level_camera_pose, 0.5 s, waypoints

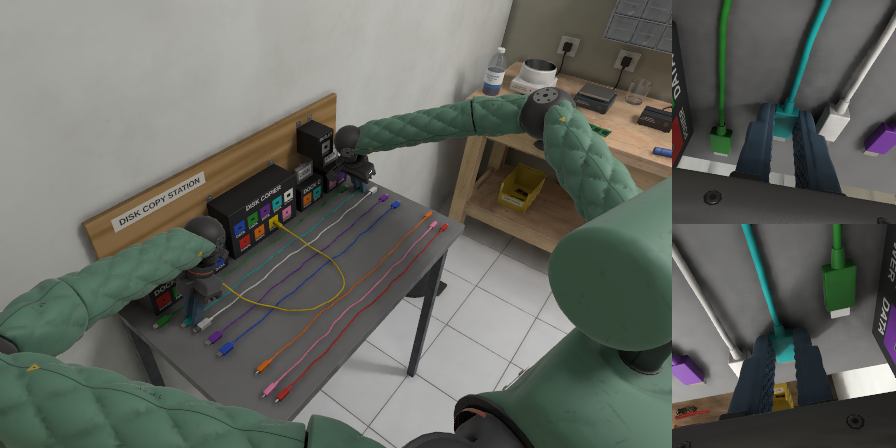R 100 860 1179, 21 94 27, -78 0 62, 16. L -305 860 665, -22 94 -27, 79 0 -62, 16. Camera 875, 2 65 76, 100 -3 0
R525715545521594527422500562016 L424715416478594473579500438016

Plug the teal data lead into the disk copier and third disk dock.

R525709543519594529416500555000 L426708418476594475573500432000
